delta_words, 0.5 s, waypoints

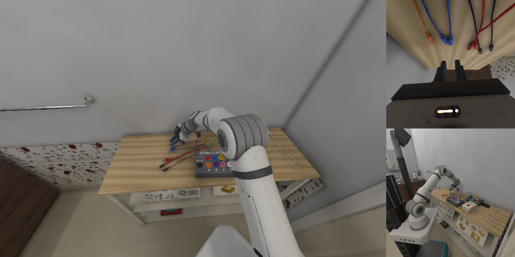R -127 582 499, -68 73 -8, 18 6 -98, 20. Base. Head 46 43. Camera 663, 0 68 73, 100 0 0

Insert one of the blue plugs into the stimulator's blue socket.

R left 2 down 19 tipnear 4 cw 4 tipleft 1
